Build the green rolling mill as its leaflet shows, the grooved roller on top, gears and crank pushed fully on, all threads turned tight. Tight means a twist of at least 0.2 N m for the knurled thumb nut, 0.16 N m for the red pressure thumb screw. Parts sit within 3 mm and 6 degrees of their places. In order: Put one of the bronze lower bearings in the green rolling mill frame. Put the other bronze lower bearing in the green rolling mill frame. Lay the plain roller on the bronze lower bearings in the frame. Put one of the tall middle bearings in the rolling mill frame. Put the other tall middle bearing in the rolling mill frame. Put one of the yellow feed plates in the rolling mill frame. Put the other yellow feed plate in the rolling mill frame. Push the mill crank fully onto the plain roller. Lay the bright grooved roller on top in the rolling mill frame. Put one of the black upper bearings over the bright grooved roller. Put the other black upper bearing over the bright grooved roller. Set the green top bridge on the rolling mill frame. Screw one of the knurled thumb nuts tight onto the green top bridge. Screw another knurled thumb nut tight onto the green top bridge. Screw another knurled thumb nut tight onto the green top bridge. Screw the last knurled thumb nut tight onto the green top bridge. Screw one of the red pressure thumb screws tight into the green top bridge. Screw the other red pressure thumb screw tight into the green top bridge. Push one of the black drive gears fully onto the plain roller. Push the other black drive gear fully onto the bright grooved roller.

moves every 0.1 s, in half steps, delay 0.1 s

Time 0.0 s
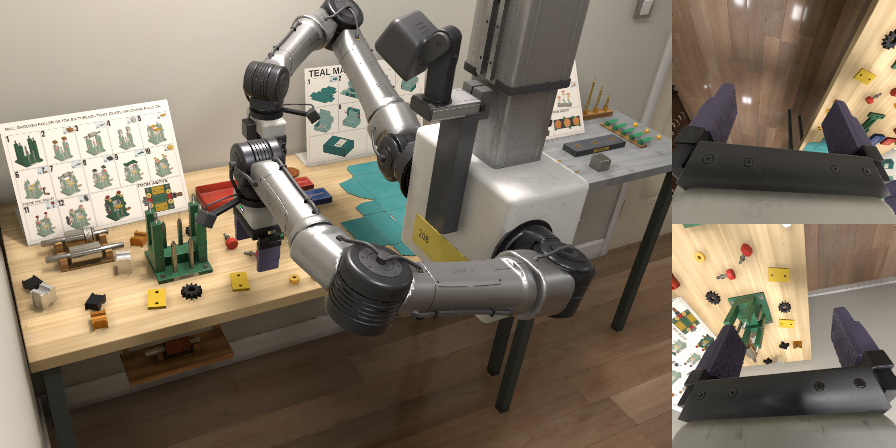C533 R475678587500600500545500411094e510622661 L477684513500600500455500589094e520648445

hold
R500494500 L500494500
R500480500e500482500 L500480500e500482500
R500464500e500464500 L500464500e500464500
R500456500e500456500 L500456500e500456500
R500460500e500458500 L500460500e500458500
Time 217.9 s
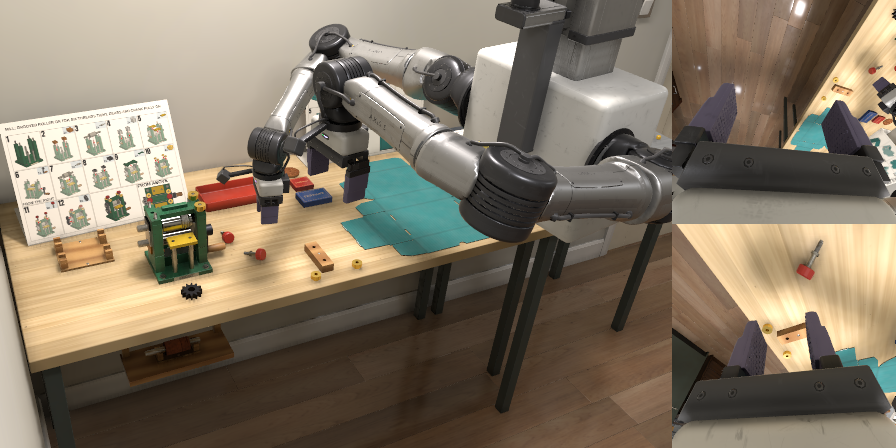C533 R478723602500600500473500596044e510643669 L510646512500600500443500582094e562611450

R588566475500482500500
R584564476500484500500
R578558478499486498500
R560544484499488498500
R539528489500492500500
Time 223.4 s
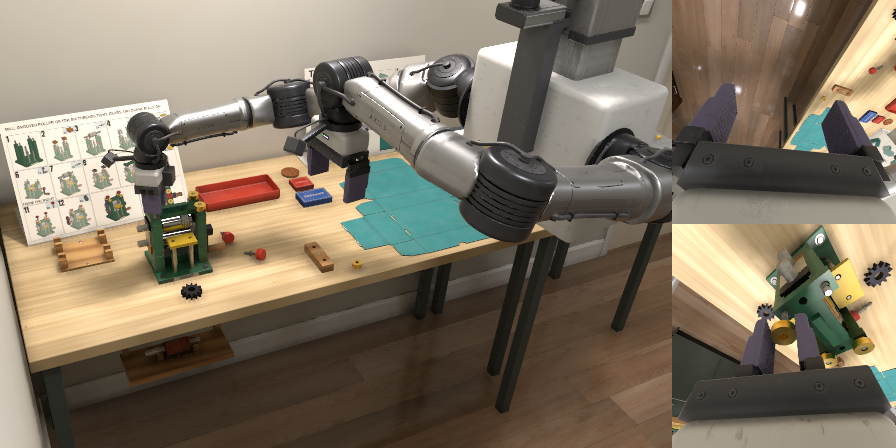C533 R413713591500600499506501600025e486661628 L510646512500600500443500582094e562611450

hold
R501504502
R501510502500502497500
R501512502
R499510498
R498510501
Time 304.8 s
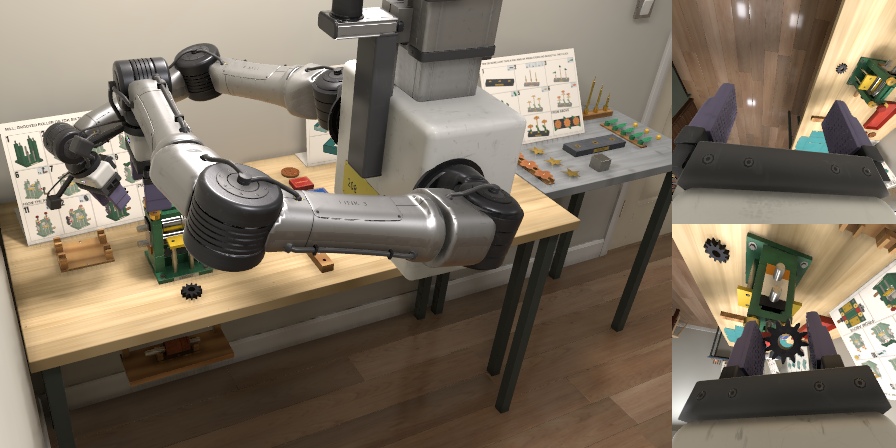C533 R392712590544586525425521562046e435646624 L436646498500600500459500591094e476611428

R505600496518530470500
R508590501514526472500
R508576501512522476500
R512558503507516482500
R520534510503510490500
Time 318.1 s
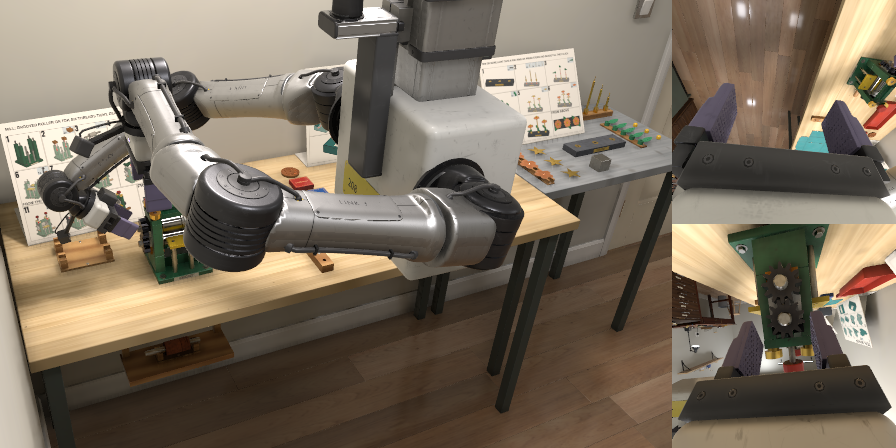C533 R397723591569565532456503590053e429655610 L436646498500600500459500591094e476611428

R475444489e485456483
R487470492e491476487
hold
R500500500
hold
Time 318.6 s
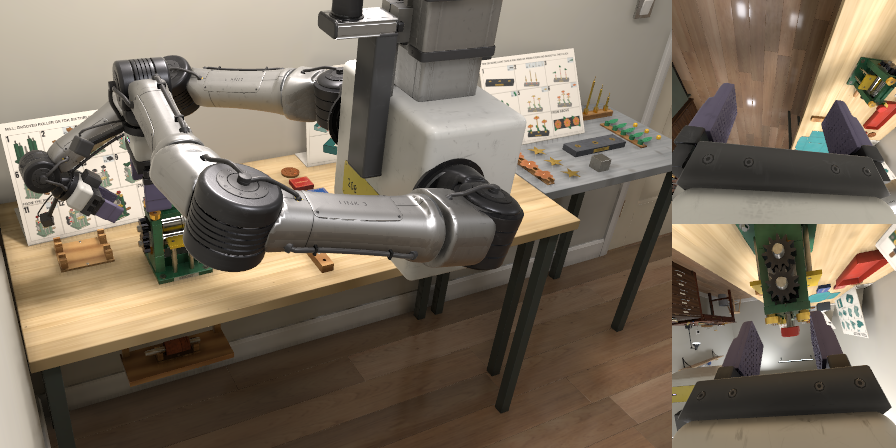C533 R392713589569565532456503590053e426645606 L436646498500600500459500591094e476611428

hold
hold
hold
hold
hold
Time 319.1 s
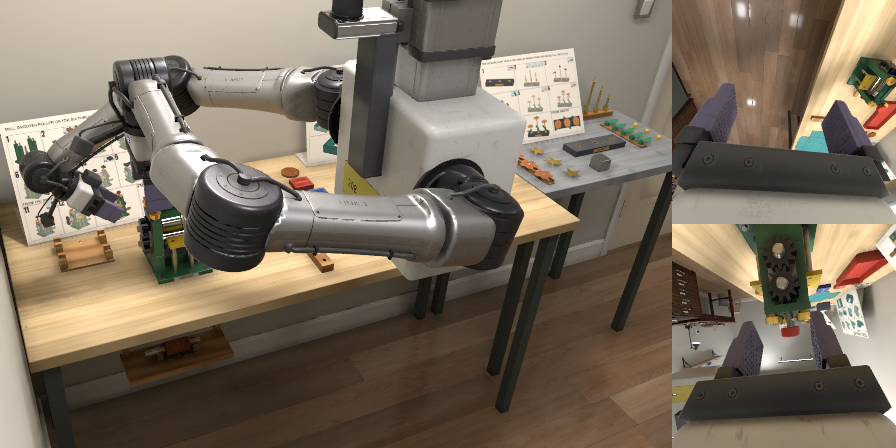C533 R392713589569565532456503590053e426645606 L436646498500600500459500591094e476611428

hold
hold
hold
hold
hold
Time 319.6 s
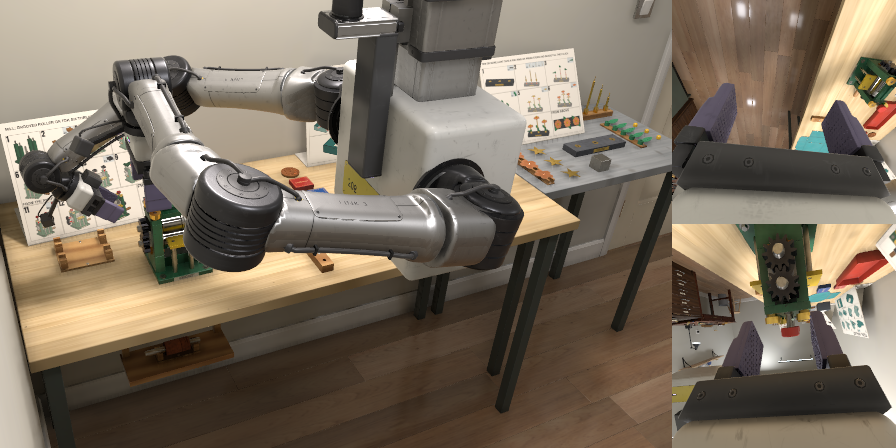C533 R392713589569565532456503590053e426645606 L436646498500600500459500591094e476611428

done
